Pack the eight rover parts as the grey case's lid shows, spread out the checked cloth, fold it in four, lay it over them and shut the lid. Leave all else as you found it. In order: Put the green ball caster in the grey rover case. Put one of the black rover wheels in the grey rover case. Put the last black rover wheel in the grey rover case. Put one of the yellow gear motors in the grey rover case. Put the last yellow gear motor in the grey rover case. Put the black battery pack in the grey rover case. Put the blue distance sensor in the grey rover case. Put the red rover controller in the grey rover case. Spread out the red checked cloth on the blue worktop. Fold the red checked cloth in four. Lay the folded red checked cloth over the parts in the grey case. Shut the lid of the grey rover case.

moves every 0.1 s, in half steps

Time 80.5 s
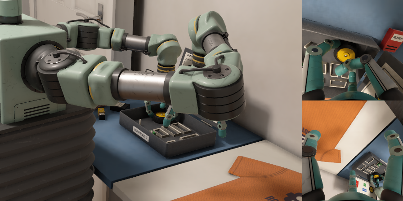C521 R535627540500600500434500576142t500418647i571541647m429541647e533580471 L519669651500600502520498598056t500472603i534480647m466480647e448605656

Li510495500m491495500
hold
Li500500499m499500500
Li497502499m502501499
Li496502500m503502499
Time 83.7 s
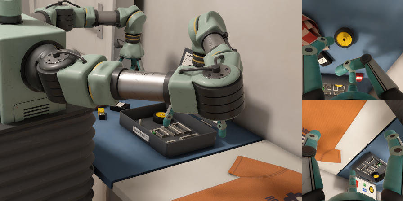C521 R535627540500600500434500576142t500418647i571541647m429541647e533580471 L489658706500600500530500595066t500472602i548472647m466481647e424596676

Li511494499m507504500
Li509495499m508504500
Lm508505500
Lm508504499
hold
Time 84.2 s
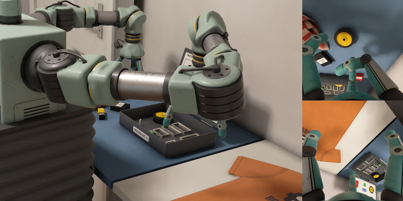C521 R535627540500600500434500576142t500418647i571541647m429541647e533580471 L489658706500600500530500595065t500472602i558466646m477486647e424596676

hold
L497514502m501501500
L494532505
L495550506
L495558506
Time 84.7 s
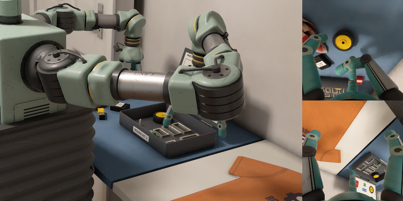C521 R535627540500600500434500576142t500418647i571541647m429541647e533580471 L488663707500600500530500595064t500472602i558466646m478488647e425598676

L495554504
L496546501
L496530498
hold
hold
